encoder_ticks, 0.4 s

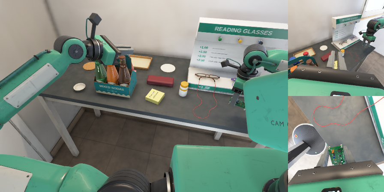R joints 99 41 -93 109 -78 91 10, 529 -158 111, -7 3 -100, 84 -54 -8, 44. L joints 126 84 -103 122 118 -38 158, 539 292 337, 63 -70 -34, -77 -62 -15, 9. Torso joints 505. Camera -21 204 642, 72 4 -69, 5 -100 -1
3174,2517,992,3285,1158,3082,2161,44,3480,3009,874,3438,3389,1620,3844,9,505

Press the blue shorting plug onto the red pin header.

3138,2609,965,3351,1066,3045,1900,34,3479,3009,874,3438,3389,1621,3844,9,506
